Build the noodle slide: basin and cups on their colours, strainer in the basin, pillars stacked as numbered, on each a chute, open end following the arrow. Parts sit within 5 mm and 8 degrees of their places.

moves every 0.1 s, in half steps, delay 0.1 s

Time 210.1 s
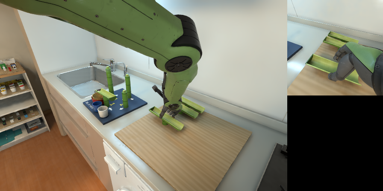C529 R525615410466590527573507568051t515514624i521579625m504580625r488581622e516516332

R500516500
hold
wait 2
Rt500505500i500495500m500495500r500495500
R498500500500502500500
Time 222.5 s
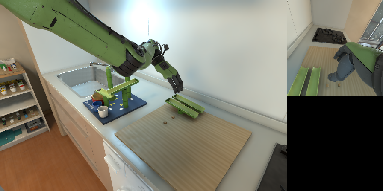C529 R539581418537593508535494406054t515512624i521581625m504581625r488581621e486532370

B513499466
R497498500 B509499479
R497498500500498500500
R496498501
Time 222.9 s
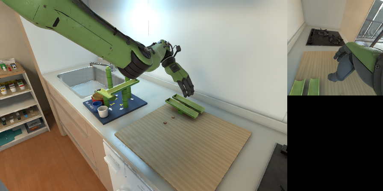C529 R548580409538593505526494404054t515512624i521581625m504581625r488581621e492532366

hold
R499500498
hold
hold
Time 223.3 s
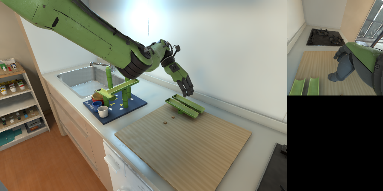C529 R547580410538593505527494404054t515512624i521581625m504581625r488581621e492532365

hold
hold
hold
R500504500
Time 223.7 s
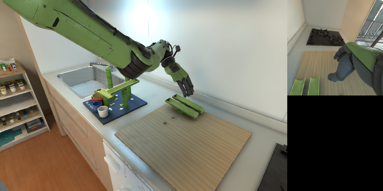C529 R547580410538593505527494404054t515512624i521581625m504581625r488581621e492532365

R500520500e500518500
R498538501e500538500
R498550501e500550500
R501548502e500548500
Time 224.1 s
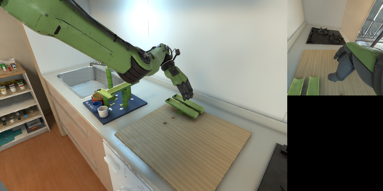C529 R547586410537593505527494404054t515512624i521581625m504581625r488581621e491536365

R500542500e502546499
R500526500e502532499
hold
R500500500
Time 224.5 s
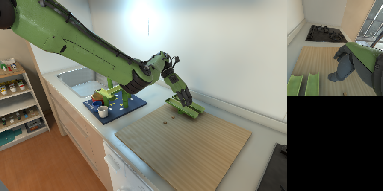C529 R547593410538593505527494404054t515512624i521581625m504581625r488581621e492545365

hold
hold
hold
R500504507496486505500t500503500i500499500r500499500
R504508515493472510500t500509500i500496500m500498500
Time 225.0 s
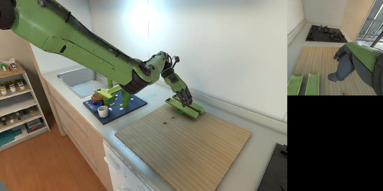C529 R547593410538593505527494404054t515512624i521581625m504581625r488581621e492545365

R505508519493464513500t500504500i500498500m500499500
R503508520491464512500t500509499i500495500m500497500
R503508520491464512500t500497500i501500500m500500501
R503508520491464512500
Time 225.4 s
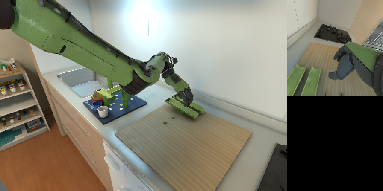C529 R547595413528596507548492413046t515518624i521578625m504579625r488580621e492545364

R503508520490464510500i500502500m500501500
R502508519490464510500
R503508518490464510500
R503508520489464511500
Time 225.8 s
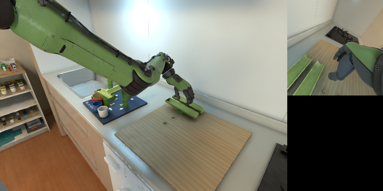C529 R548597417519598507570492429049t515515624i521579625m504579625r488580621e492545364

R503508520489464509500
R501508522489464509500
R502510519488464507500
R502510519488464507500
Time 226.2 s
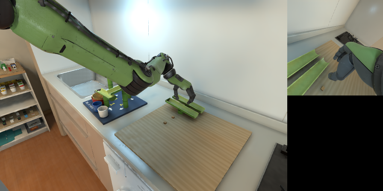C529 R548599421511599502586492450049t515515624i521579625m504579625r488580621e492545364

R501512517488464507500
R501512517489464506500
R501512517488464504500
R501514514488464504500
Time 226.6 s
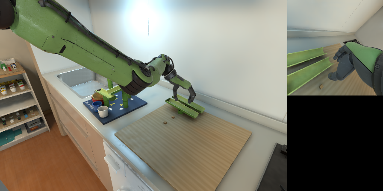C529 R548601424506600495596493474049t515515624i521579625m504579625r488580621e492546364

R501514514488464504500
R499514516487464503500
R501512517488464501500
R499514516488464501500
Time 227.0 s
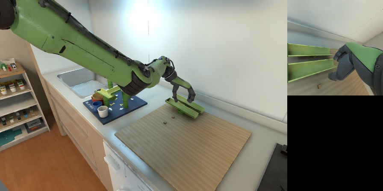C529 R549604427506599487600494501049t515515624i521579625m504579625r488580621e491546365

R499514516487464500500
R498514517489464499500
R497514515489464499500
R498516514488464497500
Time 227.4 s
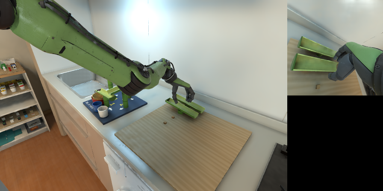C529 R549607430510598481596496527049t515515624i521579625m504579625r488580621e490547365

R498514514489462496500
R498514514489464496500
R498514514488464494500
R498512514491466495500
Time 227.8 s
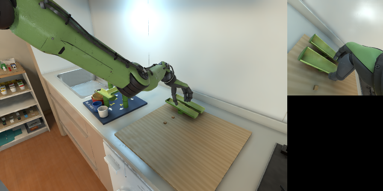C529 R549610433518595476586497552049t515515624i521579625m504579625r488580621e489548365

R497508510495478496500
hold
R498500501500498500500
hold
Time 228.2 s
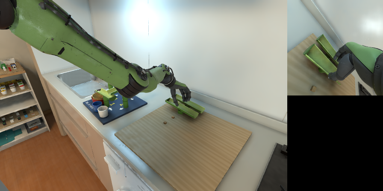C529 R549611434525594475576498565049t515515624i521579625m504579625r488580621e489548365

hold
R498518501498496501500
R497534500498494504500
R497536500
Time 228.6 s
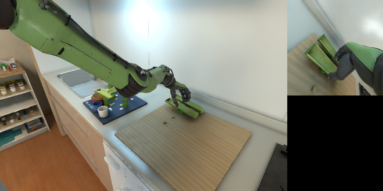C529 R548614435525594474575499567049t515515624i521579625m504579625r488580621e488548365

R500526500501498502500
R500514500501498502500
hold
hold
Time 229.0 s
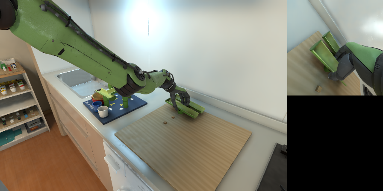C529 R548618435523594475573500568049t515515624i521579625m504579625r488580621e487549368

hold
Rt500505500i500495500m500495500r500495500
hold
Rt500505500i500495500m500495500
Rt500501500i500495500m500500501r500496500
Rt500499500i500495500m500501500r500496500
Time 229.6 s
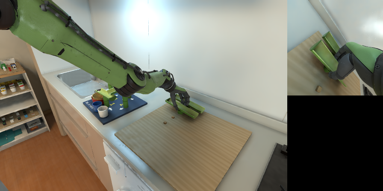C529 R548618435523594475573500568042t515518624i521575626m504576625r488576621e486549368

Rt500509499i500495499m500497499r500494500
Rt501519496i500491498m500494498
Rt502528493i500487497m500492498
Rt502525493
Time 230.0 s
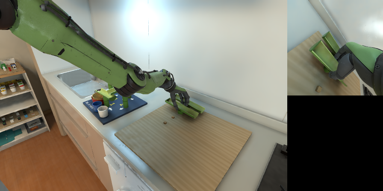C529 R548618435523594475573500568040t515520624i521573625m504575625r488570621e487549368

Rt502525493i499484496m500490498r500498500
R500498500
R500496500502500499500
R500490500
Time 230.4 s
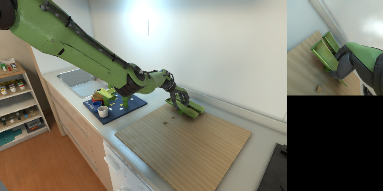C529 R548618435523594475573500568038t515522624i521573625m504575625r488568621e487549368

R500478500499502498500
R498464501498504497500
R497446500498510497500
R494430499499518498500
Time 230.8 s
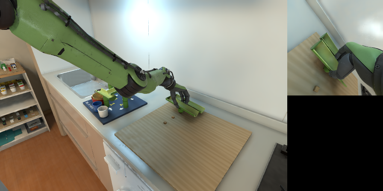C529 R548614435524594475574499567038t516521624i520573625m503575625r488567621e488549366

R488416497500526500500
R480408493500532500500
R476404488498536501500
R472404486498536501500
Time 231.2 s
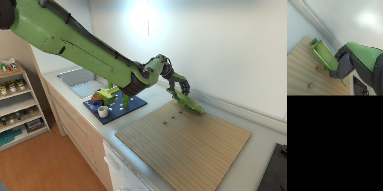C529 R546598434521593470585498553038t516521624i520573625m503575625r488567621e491546365

R471404485500534500500
R471406485500532500500
R473418485500528503500
R480436487500522503500
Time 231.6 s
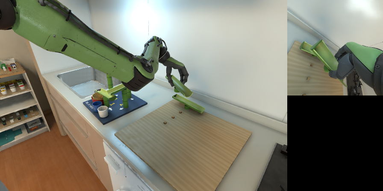C529 R540579431513594467595498532038t516521624i520573625m503575625r488567621e494542367

R490464493
R496486495500504500500
R499498498
hold
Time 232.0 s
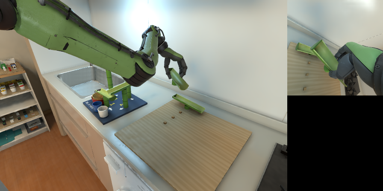C529 R537570429508594466598499522038t516521624i520573625m503575625r488567621e495540368

B500500501
B500500508
B500500522
R498500501 B500500538
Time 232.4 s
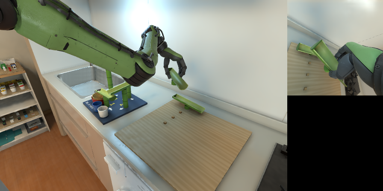C529 R536570431509594466597499523038t516521624i520573625m503575625r488567621e494540369

Rt500524493m501490497 B500500553
R495500503 B501500564
B501500572
B501500575
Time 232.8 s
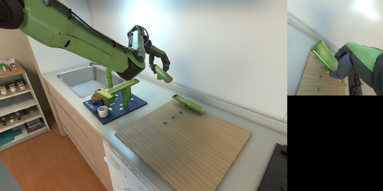C529 R516570452514594468592499538038t514521624i521573625m504575625r488567621e486540383

B500500575
R499498498 B501500571
B501500564
B501500554
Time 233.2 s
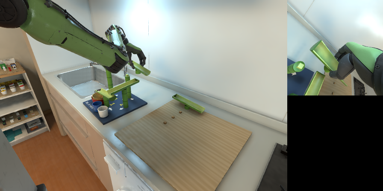C529 R485570475520594472582499557038t514521624i521573625m504575625r488567621e470540401

B501500540
Rt503525493 B501500524
R504498499
hold
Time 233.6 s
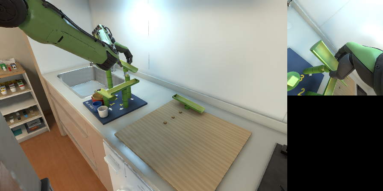C529 R468570484523594474576499565038t515521624i521573625m504575625r488567621e459540410

hold
R500500500
hold
hold
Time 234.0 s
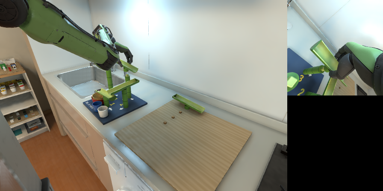C529 R469570484523594474576499565038t515521624i521573625m504575625r488567621e459540411

hold
R506514497500502500500
R509526494
R507522495
